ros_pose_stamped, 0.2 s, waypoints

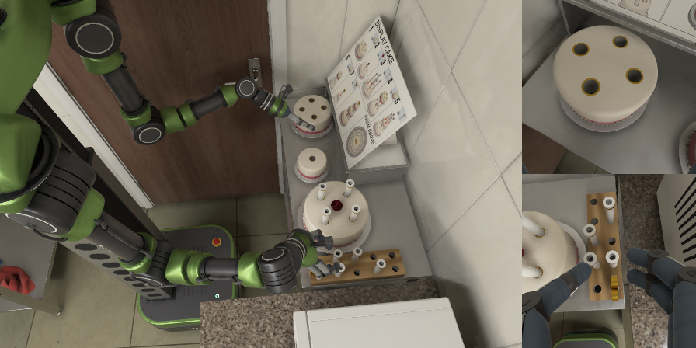R 592 -249 216, 62 1 -78, 2 -100 0, 35, tips 0 -26 145, 12 26 147, -12 25 146. L 591 335 112, 70 30 -65, 39 -92 0, 126, tips 0 93 133, 12 -92 135, -12 -92 135. Base. Camera 462 -544 1164, -3 51 -86, 99 -7 -8
right_pose: {position: {x: 0.5924, y: -0.2492, z: 0.2156}, orientation: {x: -0.944, y: -0.008, z: -0.329, w: 0.004}}
right_gripper: {position: 0.0349}
right_thumb: {thumb_x: 0.0000, thumb_y: -0.0264, thumb_z: 0.1451}
right_index: {index_x: 0.0115, index_y: 0.0261, index_z: 0.1466}
right_middle: {middle_x: -0.0115, middle_y: 0.0250, middle_z: 0.1462}
left_pose: {position: {x: 0.5912, y: 0.3349, z: 0.1124}, orientation: {x: -0.890, y: -0.181, z: -0.410, w: 0.085}}
left_gripper: {position: 0.1261}
left_thumb: {thumb_x: 0.0000, thumb_y: 0.0927, thumb_z: 0.1334}
left_index: {index_x: 0.0115, index_y: -0.0921, index_z: 0.1346}
left_middle: {middle_x: -0.0115, middle_y: -0.0924, middle_z: 0.1348}
base: {forward: 0.0000, left: 0.0000, turn_left: 0.000}

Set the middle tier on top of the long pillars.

right_pose: {position: {x: 0.5929, y: -0.2497, z: 0.2154}, orientation: {x: -0.945, y: -0.007, z: -0.328, w: 0.004}}
right_thumb: {thumb_x: 0.0000, thumb_y: -0.0265, thumb_z: 0.1451}
right_index: {index_x: 0.0115, index_y: 0.0265, index_z: 0.1464}
right_middle: {middle_x: -0.0115, middle_y: 0.0256, middle_z: 0.1461}
left_pose: {position: {x: 0.5918, y: 0.3401, z: 0.1089}, orientation: {x: -0.887, y: -0.188, z: -0.411, w: 0.088}}
left_thumb: {thumb_x: 0.0000, thumb_y: 0.0929, thumb_z: 0.1337}
left_index: {index_x: 0.0115, index_y: -0.0922, index_z: 0.1343}
left_middle: {middle_x: -0.0115, middle_y: -0.0924, middle_z: 0.1349}
base: {forward: 0.0003, left: 0.0001, turn_left: 0.000}
